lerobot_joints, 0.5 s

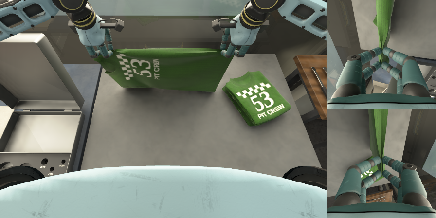R joints 86 54 -82 107 77 -86 52, 521 -218 271, 26 0 -97, 97 0 26, 1, tips 18 -9 129, 19 8 129, -19 9 129, -19 -8 129. L joints 88 51 -85 107 77 -86 57, 519 196 272, 26 1 -97, -97 -1 -26, 0, tips 19 10 128, 19 -7 128, -19 -8 129, -19 8 128. Torso joints 778. Base. Head 0 64. Camera 116 0 656, 43 0 -90, 0 -100 0
{"right_j1.pos": 85.9, "right_j2.pos": 53.7, "right_j3.pos": -81.7, "right_j4.pos": 106.6, "right_j5.pos": 76.9, "right_j6.pos": -86.4, "right_j7.pos": 52.2, "right_grip.pos": 1, "right_thumb_x.pos": 18.4, "right_thumb_y.pos": -8.5, "right_thumb_z.pos": 128.6, "right_index_x.pos": 18.6, "right_index_y.pos": 8.3, "right_index_z.pos": 128.8, "right_middle_x.pos": -18.6, "right_middle_y.pos": 9.3, "right_middle_z.pos": 129.4, "right_ring_x.pos": -18.6, "right_ring_y.pos": -7.5, "right_ring_z.pos": 128.8, "left_j1.pos": 88.3, "left_j2.pos": 50.6, "left_j3.pos": -84.5, "left_j4.pos": 106.8, "left_j5.pos": 77.3, "left_j6.pos": -86.1, "left_j7.pos": 56.5, "left_grip.pos": 0, "left_thumb_x.pos": 18.7, "left_thumb_y.pos": 9.6, "left_thumb_z.pos": 128.4, "left_index_x.pos": 18.6, "left_index_y.pos": -6.7, "left_index_z.pos": 128.0, "left_middle_x.pos": -18.6, "left_middle_y.pos": -7.8, "left_middle_z.pos": 128.6, "left_ring_x.pos": -18.6, "left_ring_y.pos": 7.6, "left_ring_z.pos": 128.1, "t1.pos": 778.0, "forward.pos": 0.0, "left.pos": 0.0, "turn_left.pos": 0.0, "pan.pos": 0.0, "tilt.pos": 64.2}

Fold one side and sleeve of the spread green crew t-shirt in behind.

{"right_j1.pos": 80.9, "right_j2.pos": 60.3, "right_j3.pos": -83.6, "right_j4.pos": 118.4, "right_j5.pos": 75.5, "right_j6.pos": -84.9, "right_j7.pos": 57.9, "right_grip.pos": 0, "right_thumb_x.pos": 18.5, "right_thumb_y.pos": 16.9, "right_thumb_z.pos": 112.0, "right_index_x.pos": 18.6, "right_index_y.pos": -28.7, "right_index_z.pos": 98.8, "right_middle_x.pos": -18.6, "right_middle_y.pos": -29.2, "right_middle_z.pos": 98.0, "right_ring_x.pos": -18.6, "right_ring_y.pos": 29.6, "right_ring_z.pos": 98.0, "left_j1.pos": 83.0, "left_j2.pos": 56.3, "left_j3.pos": -85.9, "left_j4.pos": 118.4, "left_j5.pos": 75.4, "left_j6.pos": -85.3, "left_j7.pos": 62.7, "left_grip.pos": 0, "left_thumb_x.pos": 18.6, "left_thumb_y.pos": -15.8, "left_thumb_z.pos": 112.5, "left_index_x.pos": 18.6, "left_index_y.pos": 28.5, "left_index_z.pos": 99.7, "left_middle_x.pos": -18.6, "left_middle_y.pos": 29.2, "left_middle_z.pos": 98.5, "left_ring_x.pos": -18.6, "left_ring_y.pos": -27.7, "left_ring_z.pos": 99.2, "t1.pos": 779.8, "forward.pos": 0.0, "left.pos": 0.0, "turn_left.pos": 0.0, "pan.pos": 0.0, "tilt.pos": 64.2}
